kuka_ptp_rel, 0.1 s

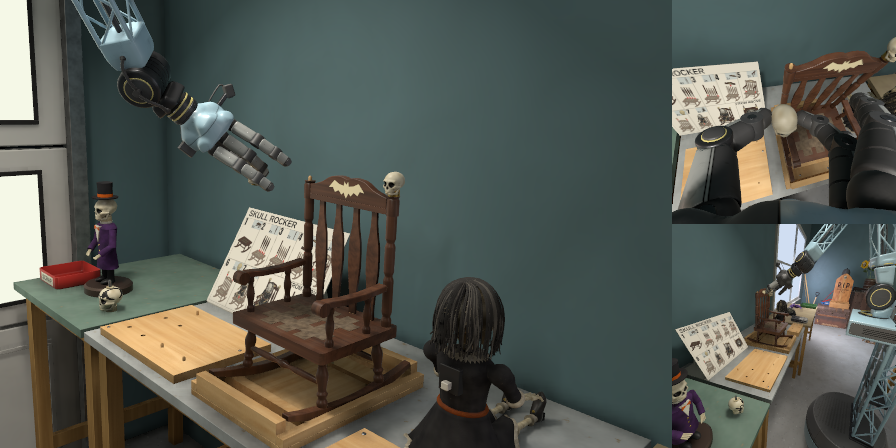R joints -1 11 22 134 62 -28 42, 682 135 430, 78 -8 -62, -6 -100 5, 28, tips 0 -27 175, 30 94 176, 0 25 178, -30 95 176. Torso joints 587. Camera 107 -1022 589, 55 81 -21, 83 -55 4

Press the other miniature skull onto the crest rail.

PTP_REL {A1 0.26, A2 0.57, A3 -0.99, A4 -2.02, A5 1.63, A6 1.36, A7 -3.02}
GRIP(13.9)
